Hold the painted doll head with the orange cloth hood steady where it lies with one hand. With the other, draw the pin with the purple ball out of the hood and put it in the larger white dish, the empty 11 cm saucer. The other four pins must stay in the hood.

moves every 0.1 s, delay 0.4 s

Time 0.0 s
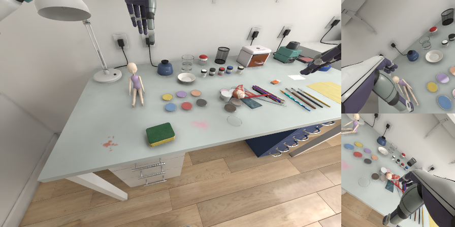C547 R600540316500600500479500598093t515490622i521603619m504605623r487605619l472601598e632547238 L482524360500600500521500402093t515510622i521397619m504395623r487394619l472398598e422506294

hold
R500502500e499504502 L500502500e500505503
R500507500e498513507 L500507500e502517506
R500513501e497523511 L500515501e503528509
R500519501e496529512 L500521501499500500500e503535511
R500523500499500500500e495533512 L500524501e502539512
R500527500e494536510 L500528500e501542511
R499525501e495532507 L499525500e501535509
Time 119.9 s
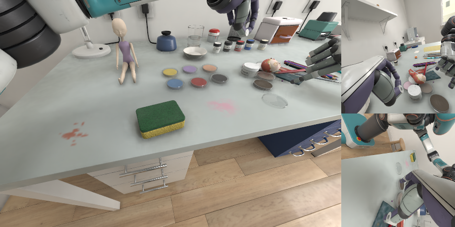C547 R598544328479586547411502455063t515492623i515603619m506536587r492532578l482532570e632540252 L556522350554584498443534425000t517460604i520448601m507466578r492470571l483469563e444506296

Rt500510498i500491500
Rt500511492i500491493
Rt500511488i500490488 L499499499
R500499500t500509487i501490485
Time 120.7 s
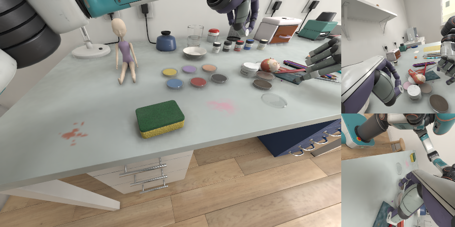C547 R598544328479586547411502455037t515509615i515585616m506536587r492532578l482532570e632540252 L556522350554584498443534425000t517460604i520448601m507466578r492470571l483469563e444506296

Rt501511499i501490499
Rt501510500i501495500
Ri501495499
Rt499495499i500498499 L501499499
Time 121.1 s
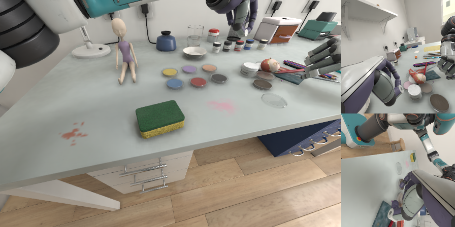C547 R598544329478586547411502455019t517521605i517573605m506536587r492532578l482532570e632539252 L555522350554584498444534425000t517460604i520448601m507466578r492470571l483469563e443506296

Rt500493500i500499500
Rt500497500i500499500
Rt500503500
hold
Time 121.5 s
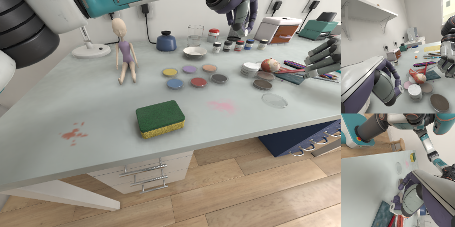C547 R598544329478586547411502455003t518533605i518565605m506536586r492532578l482532570e632539252 L555522350554584498444534425000t517460604i520448601m507466578r492470571l483469563e443506296

Rt500504500
Rt500502499i500497499m500500499r500499499l500500499
Rt500501500i500499500m500500501r499500500l500500501
Rm500500501
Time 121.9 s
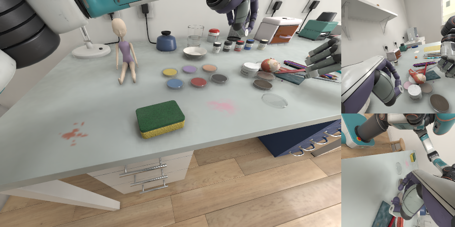C547 R598544329479586547411502455006t517529604i518563605m506536586r492532578l482532570e632540252 L556522350554584498443534425000t517460604i520448601m507466578r492470571l483469563e444506296

Ri500501500m500500501
Rt500501500 L500500500
hold
L501499499
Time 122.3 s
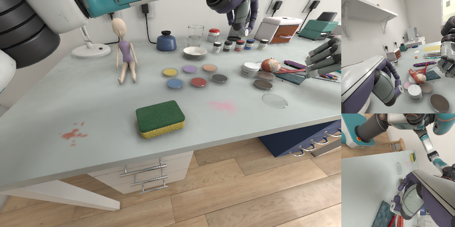C547 R598544329479586547411502455002t517532604i518561604m506536586r492531578l482532570e632540252 L556522350554584498443534425000t517460604i520448601m507466578r492470571l483469563e444506296

hold
hold
hold
R499500500
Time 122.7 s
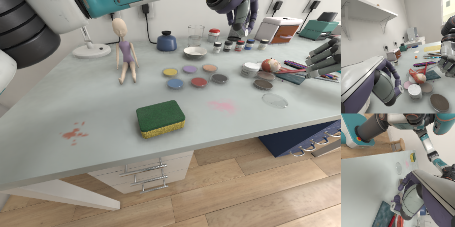C547 R599544328479586547411502455001t517533604i518562604m506536587r491532578l481532571e632540252 L556522350554584498443534425000t517460604i520448601m507466578r492470571l483469563e444506296

hold
L499499500
hold
hold
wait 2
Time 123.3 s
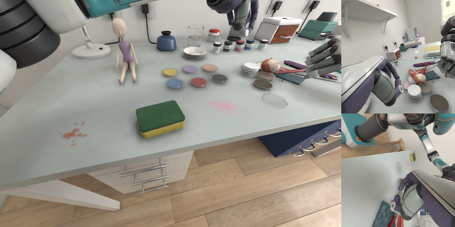C547 R598544329479586547411502455001t517533604i518562604m506536587r491532578l481532571e632540252 L556522350554584498443534425000t517460604i520448601m507466578r492470571l483469563e444506296

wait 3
R500499499
L500499499
R500499500
R499499500
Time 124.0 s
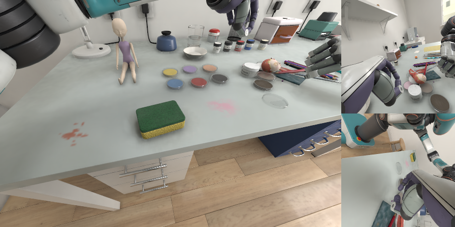C547 R598544329479586547411502455001t517533604i518562604m506536587r491532578l481532571e632540252 L556522350554584498443534425000t517460604i520448601m507466578r492470571l483469563e444506296

R499499500
L500499499
hold
hold
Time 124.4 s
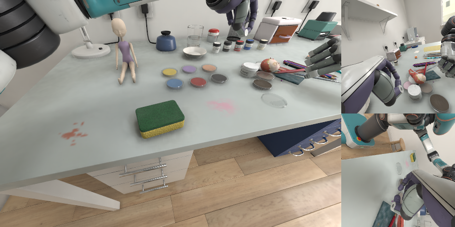C547 R598544329479586547411502455001t517533604i518562604m506536587r491532578l481532571e632540252 L555522350554584498444534425000t517460604i520448601m507466578r492470571l483469563e444506296

L501499498
hold
R499501501t500504500i500496500
R498502504t500505500 L500500500
R496504507i500496499
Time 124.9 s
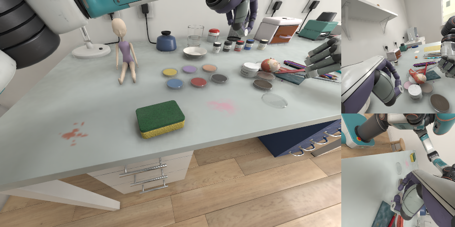C547 R598544329479586547411502455001t517533604i518562604m506536587r491532578l481532571e632540252 L555522350554584498444534425000t517460604i520448601m507466578r492470571l483469563e444506296

R495505509500500499500i501495499
R494506510i501495499
R494506510t500501500
R494506511t500502500i500497499
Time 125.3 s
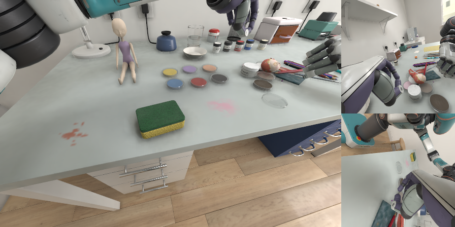C547 R598544330479586547411502455000t517537604i519559604m506536587r491532578l481532571e632539252 L556522350554584498443534425000t517460604i520448601m507466578r492470571l483469563e444506296

R494506511t500503500i500498499
R494506510t500503500
R494506509t500503500
R496505508t500503500
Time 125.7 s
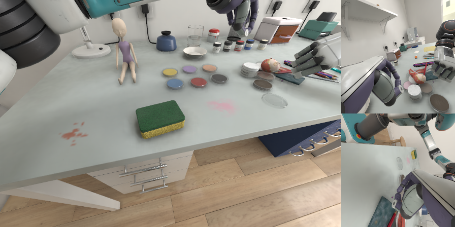C547 R595547334479586547411503455000t517539604i520554603m506536587r491532578l481532571e632536254 L556522350554584498443534425000t517460604i520448601m507466578r492470571l483469563e444506296

R498505505
R499505502t500499499l501500500 L500499499
R499504501t501500498i501497498m500499497r501499497l501500498
Rm500498496r501499496l502499496
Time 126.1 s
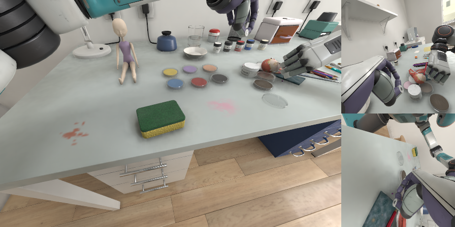C547 R592550339479586547411503455000t517541605i520554603m506536587r491532578l481532571e632532256 L556522350554584498443534425000t517460604i520448601m507466578r492470571l483469563e444506296

R500500500t501502498i501497498m500498496
Rt500501499i500498499m500498496r500499496l501499496
R499500500m500499496r500499496l501500497
Rr500499496
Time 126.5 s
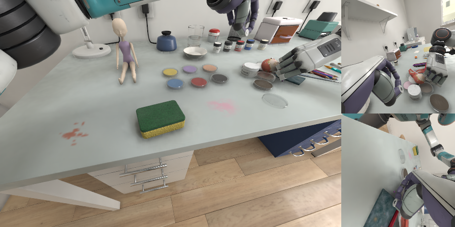C547 R592552340479586547411503455000t517541604i520553602m506535586r491531577l482532569e632531257 L556522350554584498443534425000t517460604i520448601m507466578r492470571l483469563e444506296

R499500500t500502499m500500497r500499496
R499502500 L500499500
R499503500
R500504500
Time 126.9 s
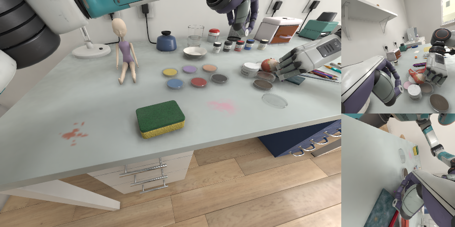C547 R592553340479586547411503455000t517540604i520552602m506533581r492530573l483531565e632531257 L556522350554584498443534425000t517460604i520448601m507466578r492470571l483469563e444506296

hold
Rt501503499i501498499m500500499r500500497l501500499 L500500500
Rm500500498
Ri500498499
